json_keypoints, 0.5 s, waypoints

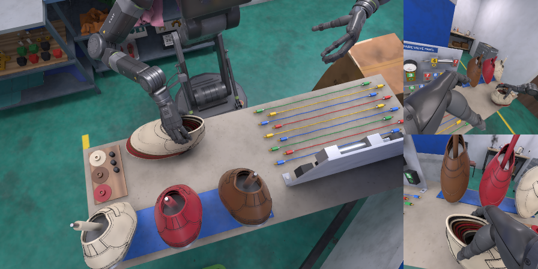R 420 -255 142, 11 42 -90, 97 -25 0, 90, tips 15 -6 125, 21 97 126, 4 102 125, -12 107 121, -28 105 102. L 391 217 379, -19 -83 -53, -96 26 -7, 96, tips 16 12 123, 21 -102 125, 3 -106 126, -13 -107 122, -27 -102 104. Base. Camera 808 -312 993, -37 10 -92, 33 94 -2
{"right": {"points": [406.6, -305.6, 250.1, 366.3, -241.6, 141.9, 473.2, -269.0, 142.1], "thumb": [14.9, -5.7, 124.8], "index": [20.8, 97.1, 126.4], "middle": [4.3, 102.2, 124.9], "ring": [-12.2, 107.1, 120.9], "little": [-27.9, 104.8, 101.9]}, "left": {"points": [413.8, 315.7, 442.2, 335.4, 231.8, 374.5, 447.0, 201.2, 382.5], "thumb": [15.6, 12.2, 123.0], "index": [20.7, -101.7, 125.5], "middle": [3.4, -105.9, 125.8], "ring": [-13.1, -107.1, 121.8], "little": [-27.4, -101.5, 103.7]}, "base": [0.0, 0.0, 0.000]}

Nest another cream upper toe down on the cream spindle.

{"right": {"points": [400.0, -332.8, 290.8, 373.9, -251.4, 195.1, 461.7, -274.4, 194.6], "thumb": [15.1, 11.9, 127.5], "index": [20.9, 88.6, 127.2], "middle": [4.3, 92.2, 125.2], "ring": [-12.2, 100.2, 122.9], "little": [-27.8, 103.0, 103.4]}, "left": {"points": [413.3, 316.1, 442.2, 334.9, 232.2, 374.6, 446.5, 201.6, 382.7], "thumb": [15.2, 11.6, 123.4], "index": [21.0, -104.9, 124.8], "middle": [3.4, -106.1, 125.8], "ring": [-12.9, -106.3, 121.8], "little": [-28.0, -104.3, 101.9]}, "base": [0.0, 0.1, 0.000]}
